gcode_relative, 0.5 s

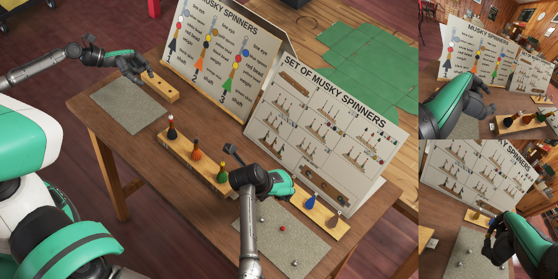R 543 -263 118, 1 0 -100, 97 -24 1, 3, tips 18 34 106, 18 58 108, 6 45 65, -10 42 57, -22 41 52. L 542 257 178, 12 -86 -50, -99 -13 0, 14, tips 15 -27 124, 15 -68 126, 6 -43 74, -10 -40 66, -21 -39 60. Base. Camera -10 -590 1181, 42 43 -80, 72 -69 1

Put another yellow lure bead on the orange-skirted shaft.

T1 G91 G1 X-9.6 Y110.6 Z40.7 A-0.1 B-0.4 C6.5 S0.6
T2 G91 G1 X0.0 Y0.0 Z0.0 A0.0 B0.0 C0.0 S14.0
